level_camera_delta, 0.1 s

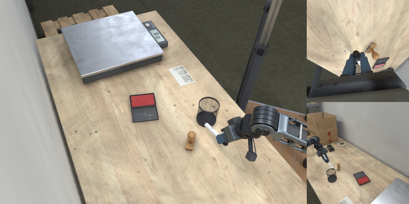R 243 856 594, -32 89 33, -90 -18 -39, 19. Camera 954, 0 74 67, 100 0 0

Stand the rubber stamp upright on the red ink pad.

R493478504484510502481
